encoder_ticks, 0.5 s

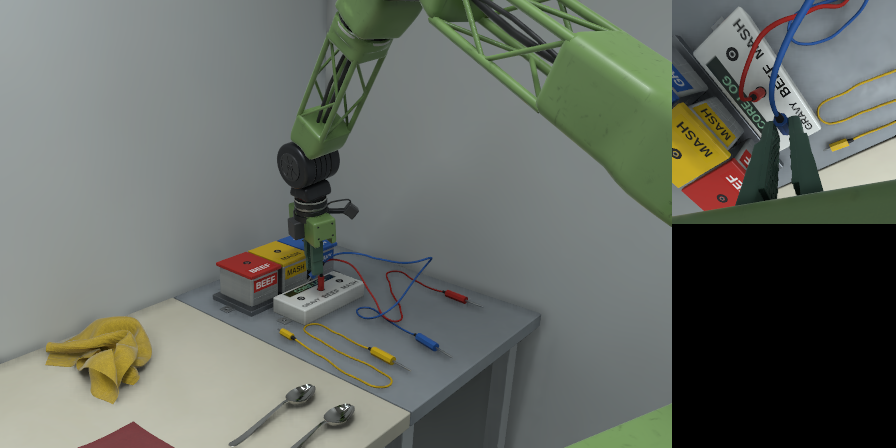R joints -2 62 84 -14 30 105, 1002 5 91, 8 -12 -99, -100 1 -8, 12. Torso joints 865. Base. Camera -143 628 662, 81 -48 -34, -50 -87 3
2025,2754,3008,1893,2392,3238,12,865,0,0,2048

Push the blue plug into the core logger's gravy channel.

1961,2782,2986,1537,2490,3468,0,865,0,0,2048
